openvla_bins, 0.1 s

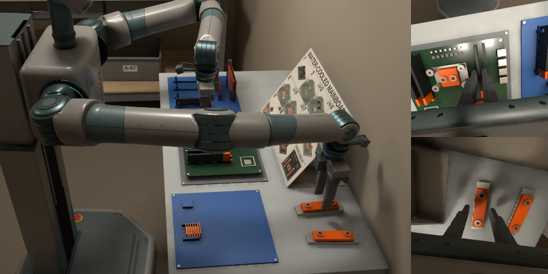R 339 177 1357, -3 79 62, 14 61 -78, 50. L -6 -60 1613, -4 79 61, -10 -62 78, 13. Base. Camera 1863, 4 -79 -61

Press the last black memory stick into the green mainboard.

128 128 128 128 128 128 99 127 115 126 128 128 128 25 128 128 128
